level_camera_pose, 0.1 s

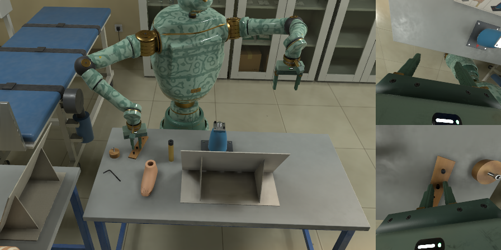R -239 1120 1229, 0 100 -1, -97 0 -25, 24. L 449 805 1290, 0 100 -1, -100 0 3, 85. Base. Camera 1868, 1 62 78, 100 -1 0
R440780557500600499403500475024 L612701572500600499400500503085 B500500500

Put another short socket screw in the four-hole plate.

hold
